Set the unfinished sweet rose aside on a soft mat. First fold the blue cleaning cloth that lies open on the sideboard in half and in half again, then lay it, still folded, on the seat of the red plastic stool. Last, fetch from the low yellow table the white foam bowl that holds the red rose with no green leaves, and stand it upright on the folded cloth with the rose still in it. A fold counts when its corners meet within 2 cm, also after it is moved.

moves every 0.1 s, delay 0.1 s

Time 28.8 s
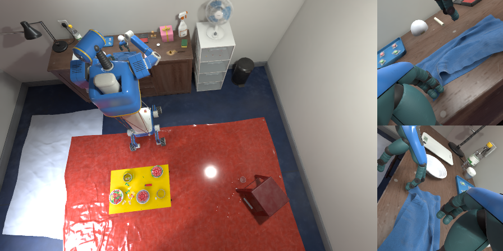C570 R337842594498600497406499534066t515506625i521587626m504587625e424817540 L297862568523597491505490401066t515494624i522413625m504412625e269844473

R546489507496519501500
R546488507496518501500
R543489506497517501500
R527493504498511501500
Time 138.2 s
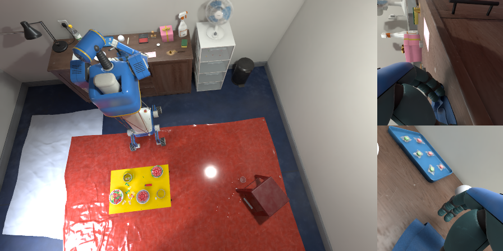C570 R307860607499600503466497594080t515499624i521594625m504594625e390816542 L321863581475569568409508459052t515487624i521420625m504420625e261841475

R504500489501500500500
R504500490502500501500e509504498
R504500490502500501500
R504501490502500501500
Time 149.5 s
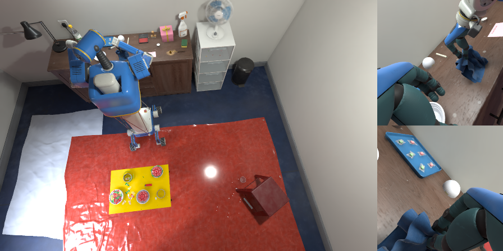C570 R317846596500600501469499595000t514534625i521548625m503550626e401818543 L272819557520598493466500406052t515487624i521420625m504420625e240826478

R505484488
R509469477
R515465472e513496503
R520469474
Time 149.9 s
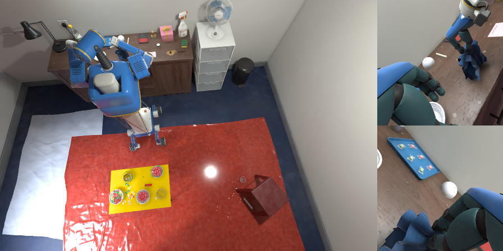C570 R319838591500600501469499595000t514534625i521548625m503550626e403817543 L272819557520598493466500406052t515487624i521420625m504420625e240826478

R525474476498499500500
R530479478496499499500
R536484480495499498500
R540487481494499498500
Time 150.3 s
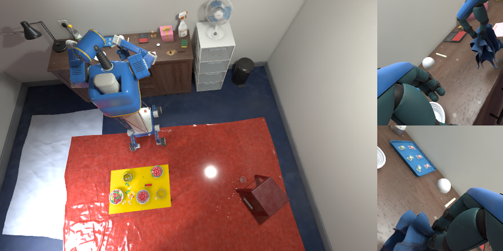C570 R330829581500600498468502595000t514534625i521548625m503550626e410817543 L272819557520598493466500406052t515487624i521420625m504420625e240826478

R542488481494498498500e530499495
R543489482495498498500e539487499
R544490483495499498500e549474502
R541490484495499498500e549468501
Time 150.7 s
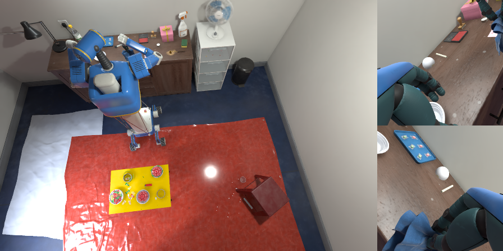C570 R347824574503600491466509594000t514534625i521548625m503550626e424816541 L272819557520598493466500406052t515487624i521420625m504420625e240826478

R526493489496499499500e531477500
R510497495
hold
hold
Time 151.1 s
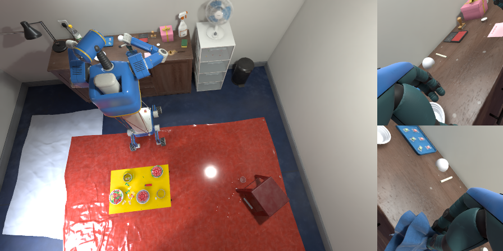C570 R356823570504599487465513593000t514534625i521548625m503550626e437807541 L272819557519598493466500406052t515487624i521420625m504420625e240826478

hold
hold
hold
hold
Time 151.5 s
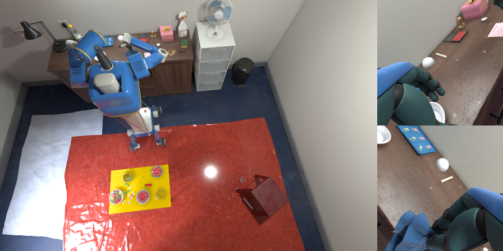C570 R356823570505599487466514593000t514534625i521548625m503550626e437807541 L272819557519598493466500406052t515487624i521420625m504420625e240826478

hold
hold
B500498498
B499491493
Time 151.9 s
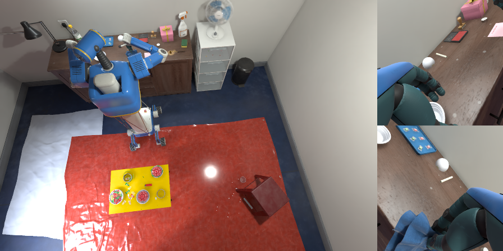C570 R356823570505599487466514593000t514534625i521548625m503550626e437807541 L272819557520598493466500406052t515487624i521420625m504420625e240826478

B498482486
B497473478
B495464471
B494455464
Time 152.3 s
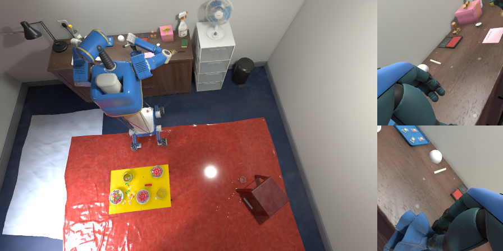C570 R370822570505599487471514595000t514534625i521548625m503550626e448807538 L285819562520598492461501408052t515487624i521420625m504420625e248826483

B493449458
B492444453
B491439449
B490435446
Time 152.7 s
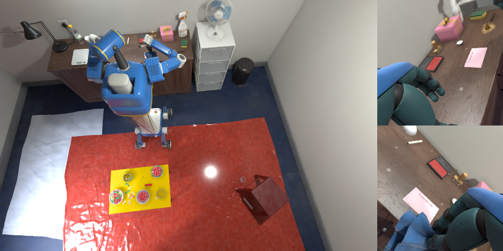C570 R411823567502599486483514598000t513534625i521548625m503550626e481807525 L326819570518598490449500414052t515487624i521420625m504420625e276825496

B490433444
B490433444
B490432444
R500498498 B490435446
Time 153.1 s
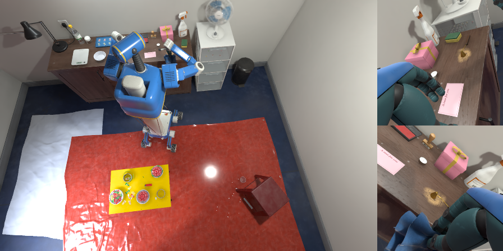C570 R460823556500599486500514599000t513534625i521548625m503550626e521807503 L376819573516598487435500424052t515487624i521420625m504420625e314825508

B490437448
B491443453
B492447457
B494454462
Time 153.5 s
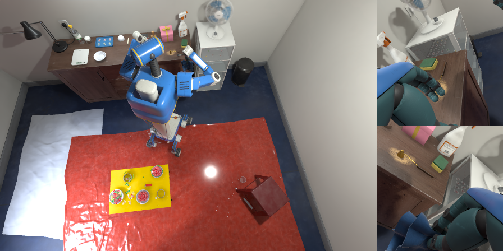C570 R502823537497599487515514598000t513534625i521548625m503550626e555807476 L422819567513598485425500434052t515487624i521420625m504420625e351826513

B495462468
B496471475
B498480483
B499489490
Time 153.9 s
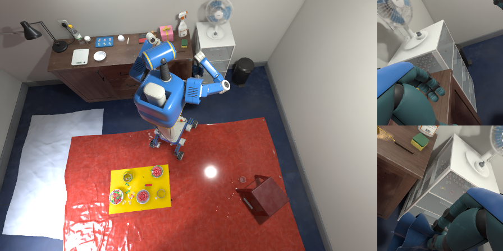C570 R526823524496599487523514596000t512534625i521548625m503550626e574807457 L449819561512598484419500441052t515487624i521420625m504420625e375826513

B500494494
B503491489
B506482476
B509471462
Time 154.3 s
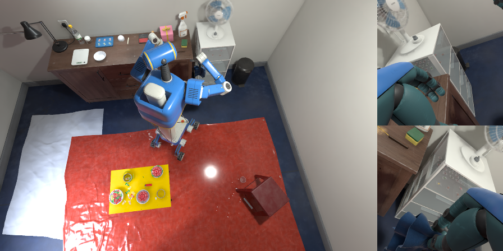C570 R530822521497599487527514595000t512534625i521547625m503550626e579807452 L455819561512598483417501444052t515487624i521420625m504420625e382826514

B511461450
B513453440
B515448433
B515445428
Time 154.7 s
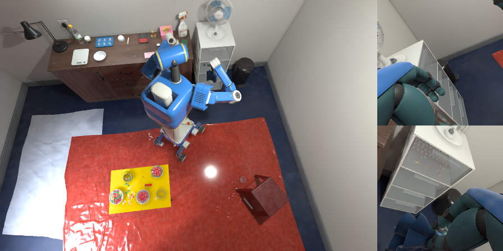C570 R565823504494599487542514590000t512534625i521547625m503550626e598807429 L497819555509598481409500458052t515487624i521420625m504420625e413825521

B515445427
B514446428
B513450433
B512455439
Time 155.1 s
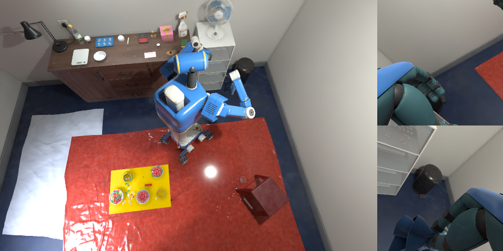C570 R604823472491599489561514578000t512535625i521547624m503550626e620807393 L549819537504598480402500479052t515487624i521420625m504420625e459825523

B511462449
B509470459
B507480472
B503490486
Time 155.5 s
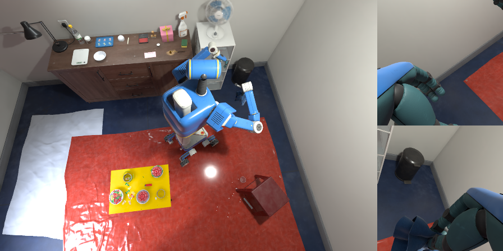C570 R626823447489599491571514569000t511535625i521547624m503550626e631807364 L581819519501598480400500494052t515487624i521420625m504420625e492826518

B502496494
B504495490
B508489481
B511482472
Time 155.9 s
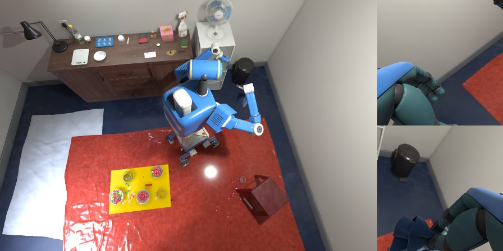C570 R628822443490599491574514566000t511535625i521547624m503550626e632807358 L585819517501598479400501497052t515487624i521420625m504420625e499826516

B515476462
B518472454
B520468446
B522464439
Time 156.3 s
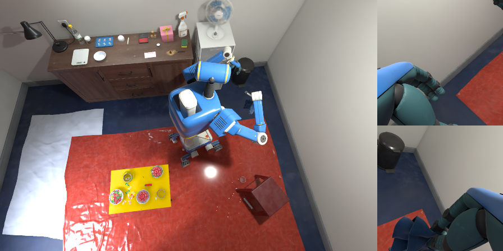C570 R645823422489599492581514557000t511535625i521547624m503550626e637807339 L612819500498598479400500509052t515487624i521420625m504420625e523826512

B525461433
Rm502485491 B526458428
B527455424
B528454422
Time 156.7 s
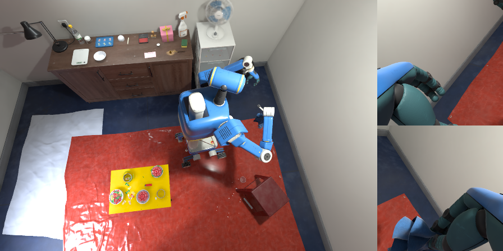C570 R665823385487599495591514539000t511535625i521546624m504550626e640807306 L649819469494598480405500530052t515487624i521420625m504420625e563825499

B529452419
B529451419
B528452420
B527454422
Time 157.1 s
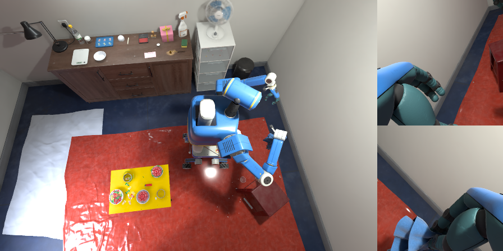C570 R679823330486599499598514512000t511535625i521546624m504551627e632807257 L686819415489598483416500555052t515487624i521420625m504420625e616825464

B526456426
B526458429
B524462435
B521466441
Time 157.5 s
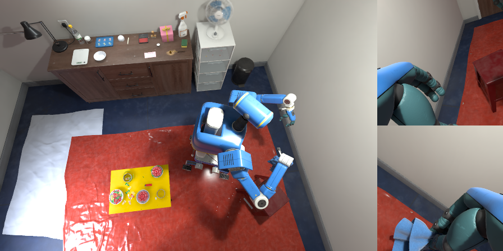C570 R679823290486599501599514493000t510535625i521546624m504551627e621807232 L702819372486598485429500570052t515487624i521420625m504420625e640826439

B519470449
R498497503499500500500 B517474455
B513479464
B510484473
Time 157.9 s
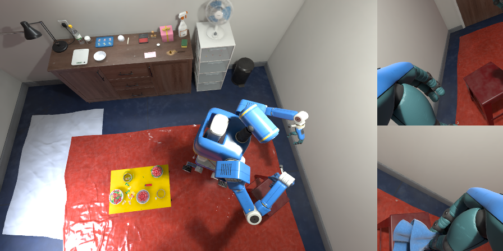C570 R674823260486599503597514478000t510535625i521546624m504551627e607807210 L709819337484598488440500580052t515487624i521420625m504420625e659826411

R499498503 B507490483
B503496492
hold
hold
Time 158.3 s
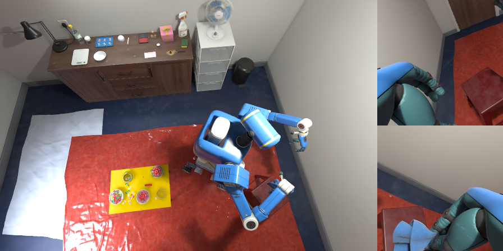C570 R671823251487599504596514474000t510536625i521545624m504551627e601807203 L710819327483598489443500582052t515487624i521420625m504420625e664826400

hold
hold
hold
hold
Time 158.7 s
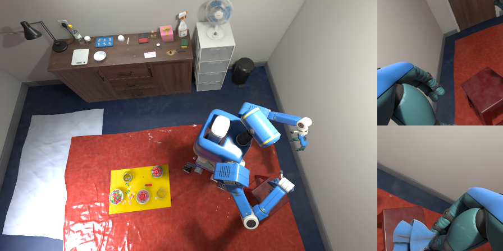C570 R672823252487599503596514474000t510536625i521545624m504551627e601807203 L710819328483598488443500582052t515487624i521420625m504420625e664826400

hold
hold
hold
hold
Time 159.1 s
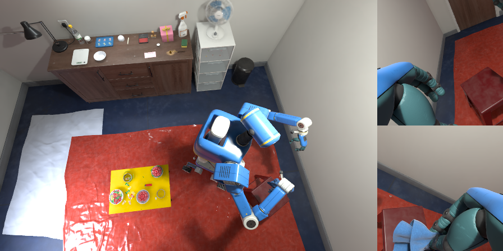C570 R671823252487599503596514474000t510536625i521545624m504551627e601807203 L710819328483598488443500582052t515487624i521420625m504420625e664826400

hold
R499500500 L499500500
R499504500e500505500 L499503500e501505499
R499508500e500510500 L499508500e501510499
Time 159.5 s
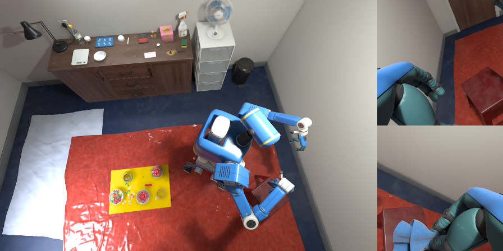C570 R671823252487599503596514474000t510536625i521545624m504551627e601807203 L710819328483598488443500582052t515487624i521420625m504420625e664826400

R499512500e501514500 L499512500e501514499
R499514500e501516500 L499515500e501516500
R499518500e500520500 L499518500e501520500
R499522500e499523500 L498522500e500522500
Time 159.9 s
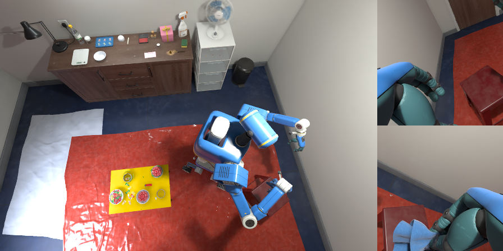C570 R671829252487599503596514474000t510536625i521545624m504551627e601812203 L710826328483598488443500582052t515487624i521420625m504420625e664831400

R499525500e498524500 L499525500e498524500
R499526500e498524500 L499525500e498524500
R499524500e499523500 L499523500e499523500
R498521500e500523500 L499521500e500522500
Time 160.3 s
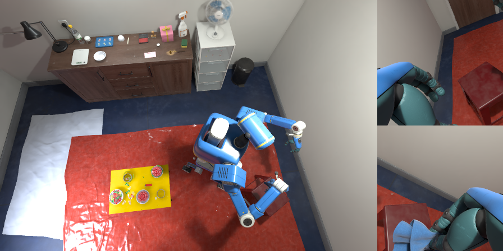C570 R672840252487599503596514474000t510536625i521545624m504551627e600822203 L710836328483598488443500582052t515487624i521420625m504420625e663841400

R498519500e500522500 L499519500e501521499
R499520500e500522500 L499519500e501521499
R499521500e500522500 L499520500e500521500
R499520500e501521500 L499520500e501521500
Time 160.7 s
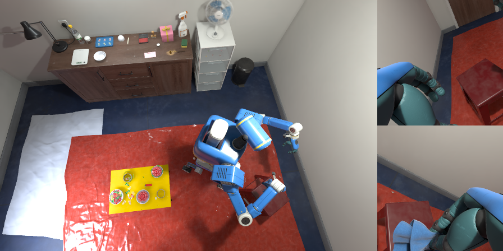C570 R671849252487599503596514474000t510536625i521545624m504551627e600831203 L710846328483598488443500582052t515487624i521420625m504420625e663850400

R499520500e501521500 L499520500e501521499
R499520500e501521500 L499519500e501522499
R499521500e500522500 L499520500e500522499
R499520500e500522500 L499520500e500521500
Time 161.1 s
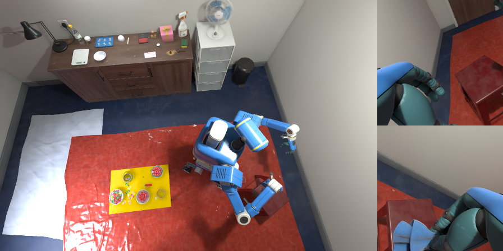C570 R671860252487599503596514474000t510536625i521545624m504551627e600842203 L710856328483598488443500582052t515487624i521420625m504420625e663861400

R499519500e500521500 L499520500e500521500
R499519500e501521500 L499519500e501521500
R499520500e500522500 L499520500e501522499
R499520500e500522500 L499520500e501522499
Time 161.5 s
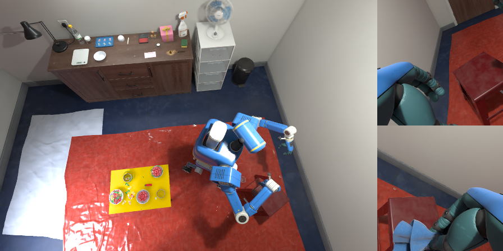C570 R671867252487599503596514474000t510536625i521545624m504551627e600849203 L710863328483598488443500582052t515487624i521420625m504420625e663868400

R499521500e500523500 L499521500e500522500
R499520500e500522500 L499520500e501521500
R499521500e500522500 L499520500e500521500
R499519500e501521500 L499519499e501521499
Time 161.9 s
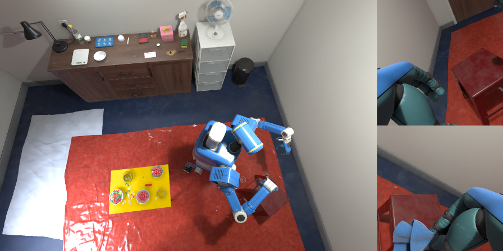C570 R671877252487599503596514474000t510536625i521545624m504551627e600861203 L710874328483598488443500582052t515487624i521420625m504420625e663879400

R499520500e501521500 L499520500e501522499
R499520500e501522500 L499520500e501522499
R499521500e500522500 L499521500e500522500
R499521500e500522500 L499520500e500522500
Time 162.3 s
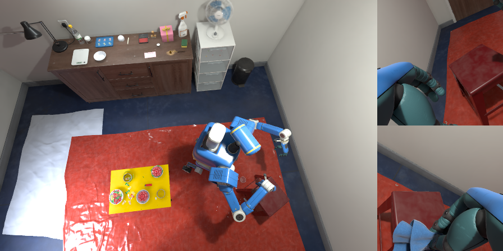C570 R671885252487599503596514474000t510536625i521545624m504551627e600867203 L710882328483598488443500582052t515487624i521420625m504420625e663886400

R499520500e500522500 L499520500e500521500
R499520500e500522500 L499519500e500521499
R499519500e501521500 L499519500e501521499
R499521500e500522500 L499521500e500522500
